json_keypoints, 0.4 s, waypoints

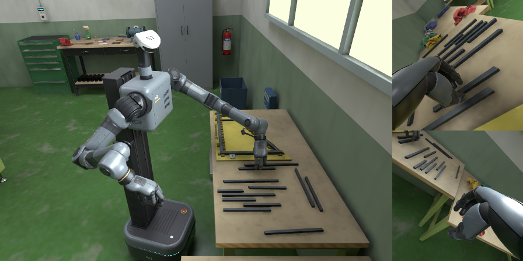R 300 -518 177, 5 1 -100, 98 18 5, 41, tips 17 18 124, 26 76 125, 6 76 125, -13 41 66. L 650 9 29, 1 -6 -100, -28 96 -6, 18, tips 16 -29 124, 25 -64 125, 6 -64 124, -13 -40 66. Base. Camera 712 -1134 909, -29 81 -51, 95 31 -4
{"right": {"points": [293.6, -519.8, 296.8, 269.8, -523.6, 175.3, 330.0, -512.6, 178.6], "thumb": [16.6, 17.9, 123.8], "index": [26.2, 75.7, 124.6], "middle": [5.6, 75.6, 124.9], "ring": [-13.1, 40.6, 66.2]}, "left": {"points": [647.9, 15.9, 148.6, 644.1, 27.3, 27.7, 654.9, -9.1, 29.9], "thumb": [16.3, -29.3, 123.7], "index": [25.0, -63.9, 124.7], "middle": [5.6, -63.8, 124.5], "ring": [-13.1, -40.1, 66.4]}, "base": [0.0, 0.0, 0.000]}

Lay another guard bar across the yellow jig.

{"right": {"points": [293.5, -520.0, 296.7, 269.6, -523.8, 175.2, 330.0, -512.7, 178.5], "thumb": [16.5, 17.4, 123.0], "index": [25.8, 76.4, 124.6], "ring": [-13.3, 40.6, 66.3]}, "left": {"points": [648.2, 15.4, 135.1, 644.7, 26.8, 14.3, 655.4, -9.4, 16.4], "thumb": [16.4, -29.1, 123.8], "index": [24.7, -63.6, 124.7], "middle": [5.6, -63.4, 124.4], "ring": [-13.3, -40.1, 66.5]}, "base": [0.0, 0.1, 0.000]}
